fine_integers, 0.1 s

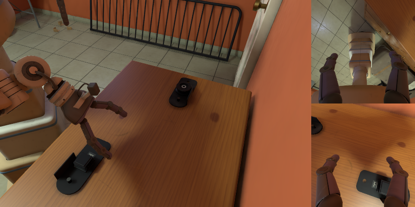R 335 -449 69, 60 -37 -72, -51 -86 1, 121, tips 0 -69 146, 0 68 147. L 283 -36 240, 0 0 -100, 0 -100 0, 126, tips 0 75 146, 0 -74 147. Camera 308 -800 509, 27 66 -70, 93 -36 1
33545,-44913,6936,26324,-7164,10657,12103,0,-6913,14619,0,6849,14664,28257,-3646,23990,-31394,-10,46,12610,0,7456,14602,0,-7402,14657

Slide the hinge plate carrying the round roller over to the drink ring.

34181,-44796,7372,26279,-7186,10639,12043,0,-6878,14578,0,6780,14673,28173,-3687,24004,-31404,-7,25,12610,0,7456,14602,0,-7402,14657
